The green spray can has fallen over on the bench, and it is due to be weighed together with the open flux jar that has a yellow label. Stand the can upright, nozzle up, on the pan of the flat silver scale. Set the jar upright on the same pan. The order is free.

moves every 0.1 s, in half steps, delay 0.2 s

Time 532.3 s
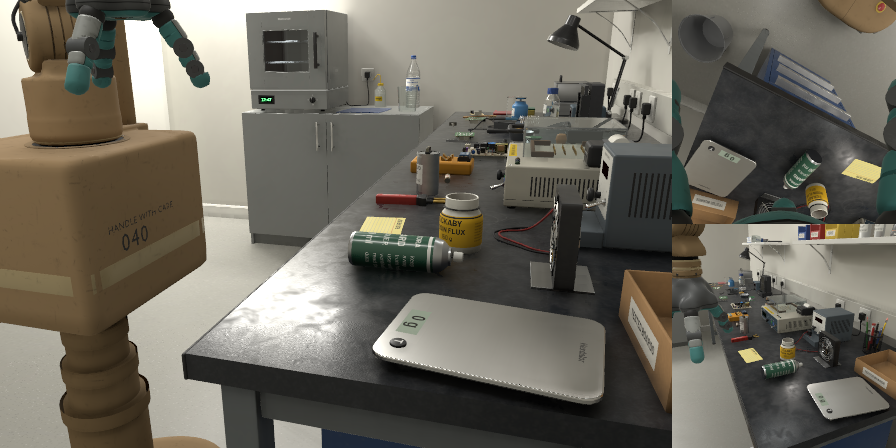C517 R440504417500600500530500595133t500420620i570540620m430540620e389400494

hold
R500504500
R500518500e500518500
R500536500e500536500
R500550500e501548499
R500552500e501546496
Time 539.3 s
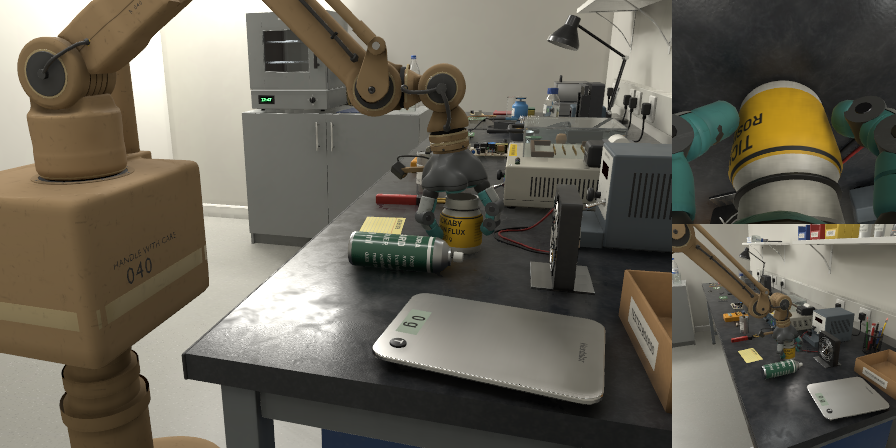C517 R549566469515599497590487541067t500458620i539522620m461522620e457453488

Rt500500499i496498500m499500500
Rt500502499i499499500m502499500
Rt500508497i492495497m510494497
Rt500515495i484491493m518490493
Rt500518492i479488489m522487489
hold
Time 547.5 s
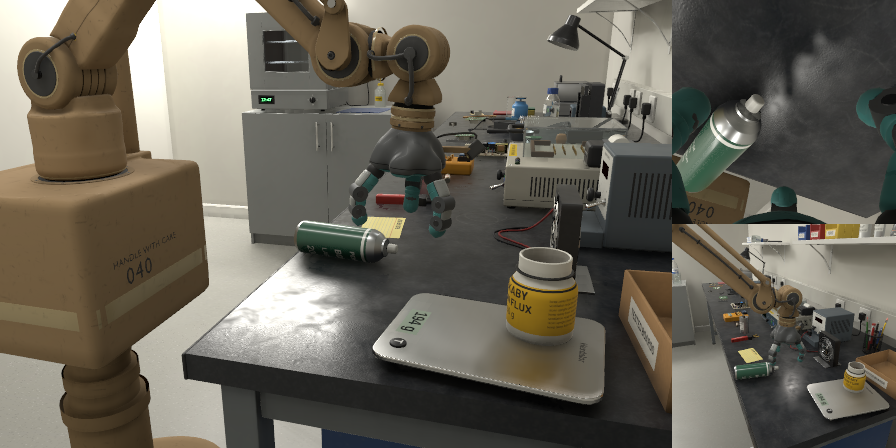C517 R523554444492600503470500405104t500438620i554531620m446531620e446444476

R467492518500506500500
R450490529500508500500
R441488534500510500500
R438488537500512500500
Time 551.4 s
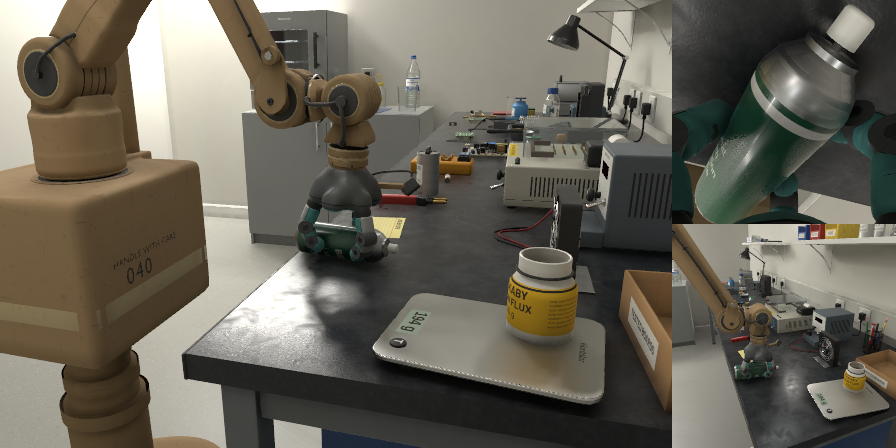C517 R501569458492600504455500410061t500453619i533519617m468519618e444441479

Ri489493495m512492494
Ri490492495m511491494
R500484497499498496500i490492495m511491494
R502458490496498490500i490491496m511490494
R506438480492496483500i491491496m511490494
R511434468488494473500i491491495m510490494
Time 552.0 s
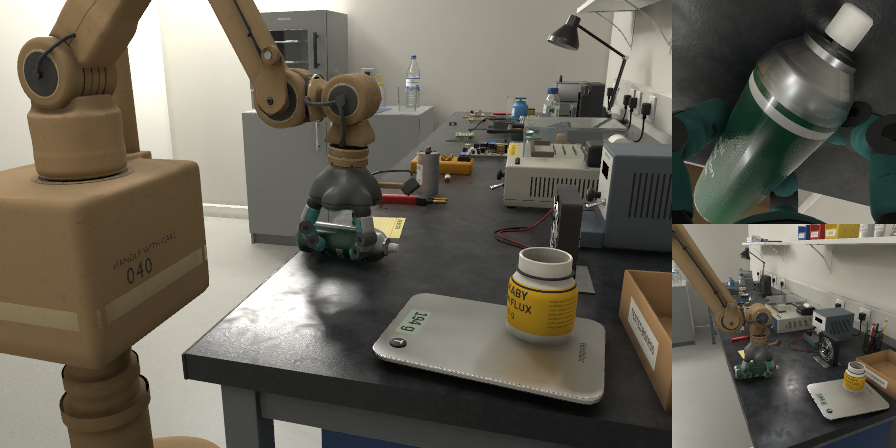C517 R502567457494600503456500410060t500453619i532519617m468518618e442439480

R515440455484492466500i491490495m510489494
R518446444484492463500i491490495m510489494
R522452437484492463500i491490495m509489494
R525460428485492462500i492489495m509488494
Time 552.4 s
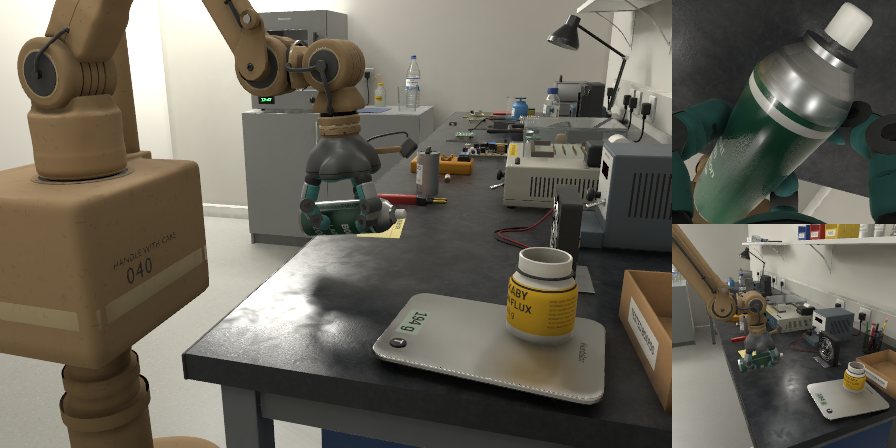C517 R504555450513599494460500408060t500453619i532519618m468518618e430430481

R527466424485490462500i492489495m509488494
R528470420485490462500i492489496m509488495
R530474419485492462500i492489496m508488495
R530478416487492460500i493489496m508488495
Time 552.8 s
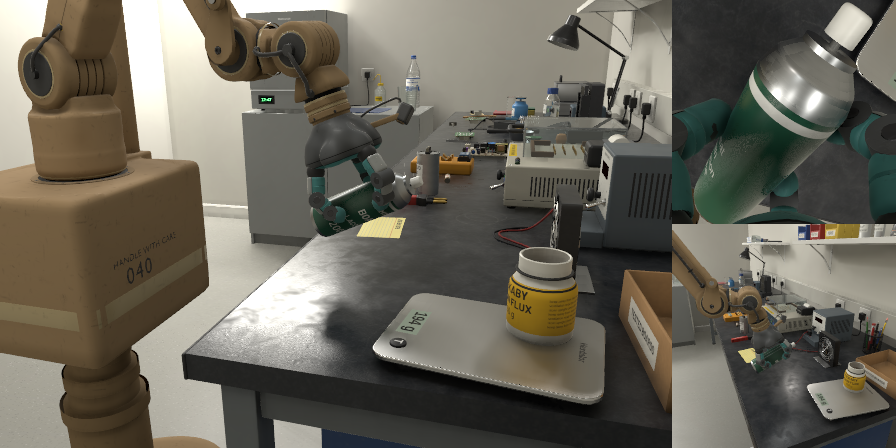C517 R510547435539591486466500406060t500453619i532519618m468518618e425428478

R530482416488492462500i493489495m508487494
R530486413488492462500i493489496m508487495
R531490414488492462500i493489496m508487495
R531494414489492460500i494489496m507487495
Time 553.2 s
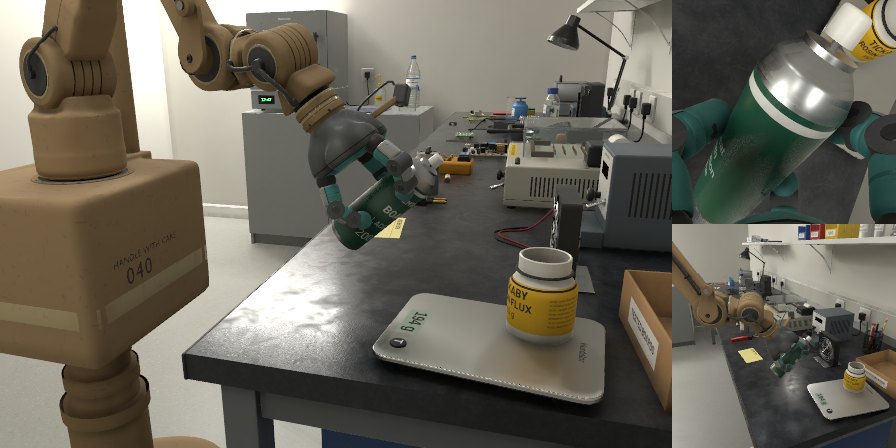C517 R516543418563576481472500404060t500453619i532519618m468518618e426432469

R531496414489490460500i494488496m507487495
R530500416491490459500i494488496m507487495
R528504417492492460500i495488496m507487495
R527506421492492460500i495488496m506486495
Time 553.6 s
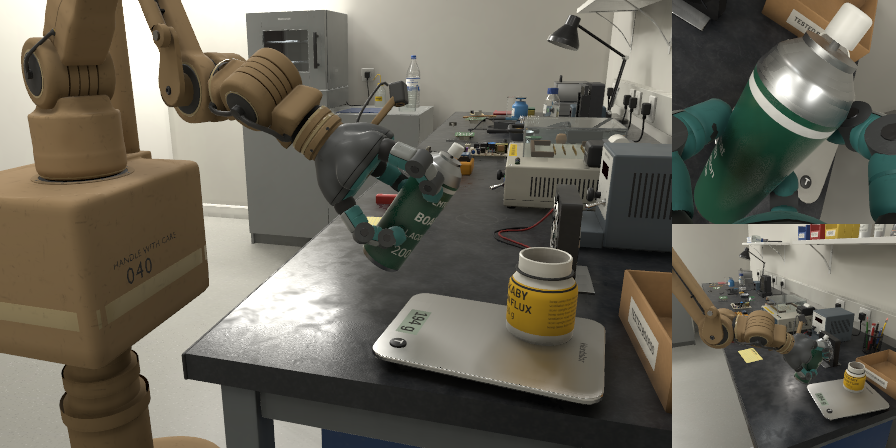C517 R523542401582554481478499402060t500453619i532519618m468518618e430441456

R525510426492492460500i495488496m506486495
R523514431492492460500i496488496m506486495
R520520442495492463500i496488496m505486495
R515524458495494469500i496488496m505486495
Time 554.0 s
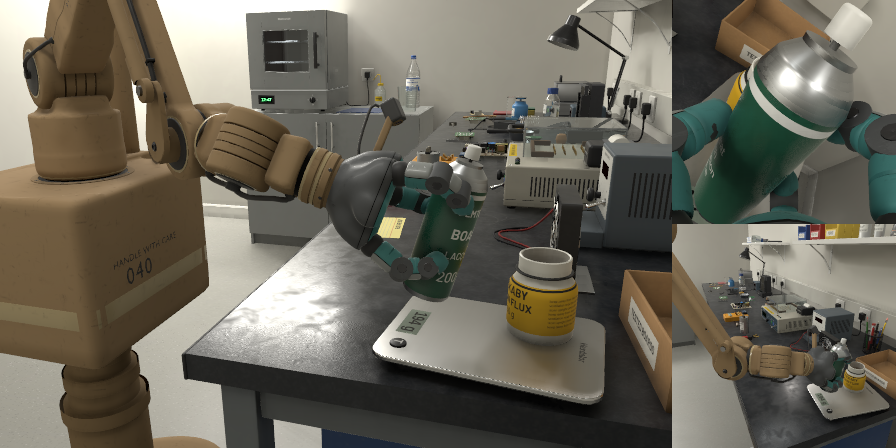C517 R528543385595528484484500401060t500453619i532519618m468518618e434457443

R509520475498496477500t500519493i496487496m505486495
R503510489i496487496m505486495
Ri496487497m505486496
Ri497487497m505486496
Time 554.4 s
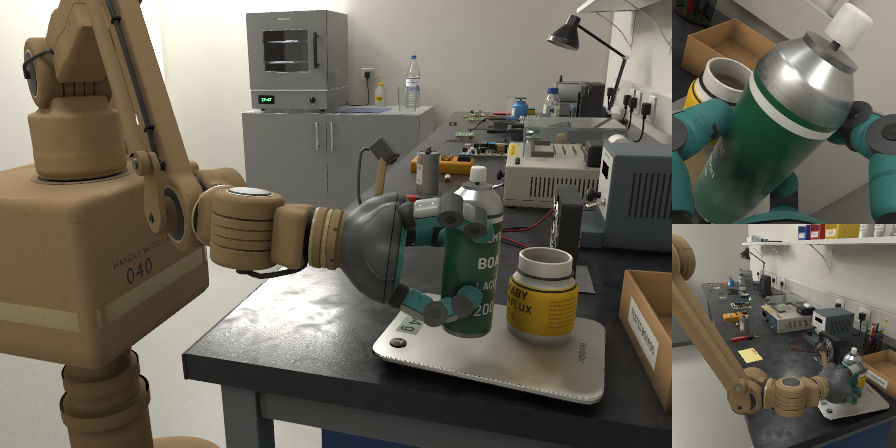C517 R531548376599509487487500401061t500453619i532519618m468518618e436470436

Ri497487497m505486496
Ri496487497m505486496
R500500500i496487497m505486496
R503510500i496487497m506486496
R506520500i496487496m506486495
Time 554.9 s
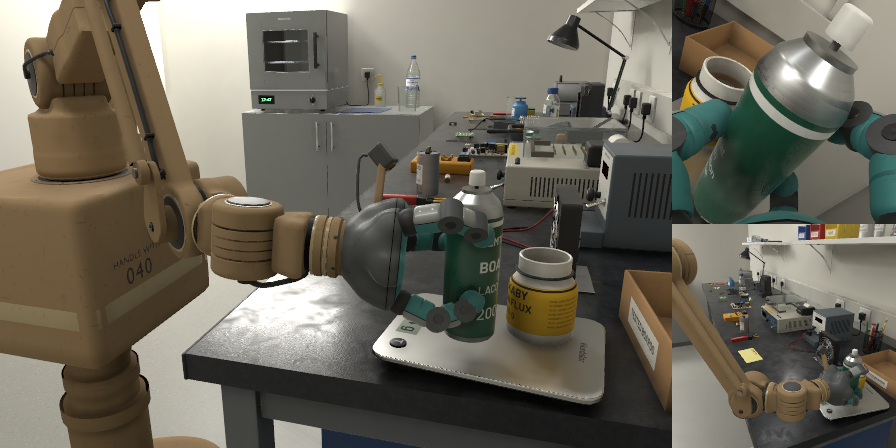C517 R531548376599509488488500401061t500453619i533519618m468519618e436470436

R504520499i496487496m506486495
R500514500i496487496m506486495
R499508501i497487497m505486496
R500504500i497487497m505486496
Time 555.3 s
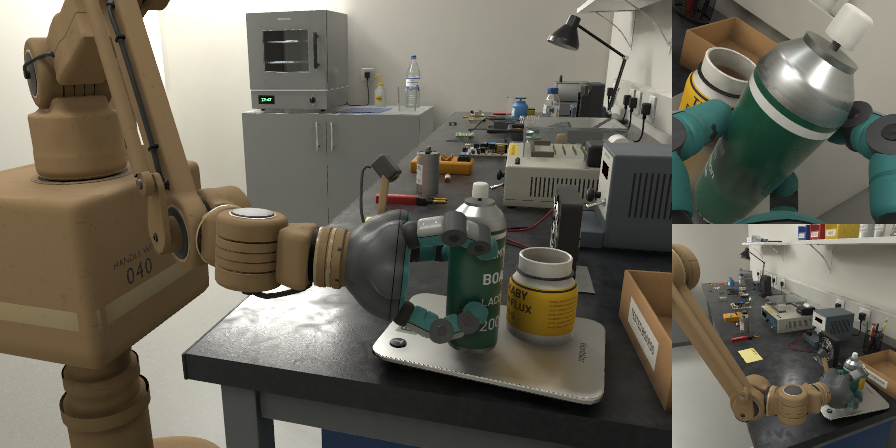C517 R532551376599508488488500401061t500453619i532519618m468518618e437474435

Ri497487497m505486496
Ri497487497m505486496
Ri497487497m506486496
Ri497487497m506486496
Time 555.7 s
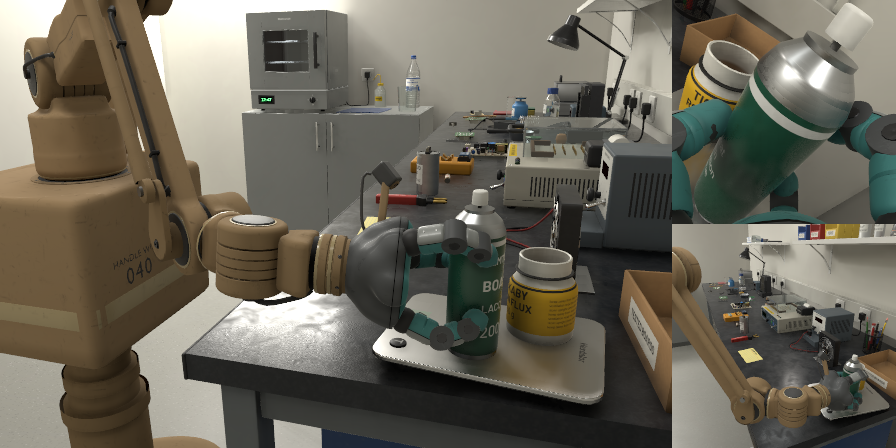C517 R532552376599508488488500401061t500453619i533519618m468519618e437474435

R499500501t500515496i496492498m506492497
Rt500505499i499497499m502496499
Rt500499500i501500500m500500499
Rm499500500
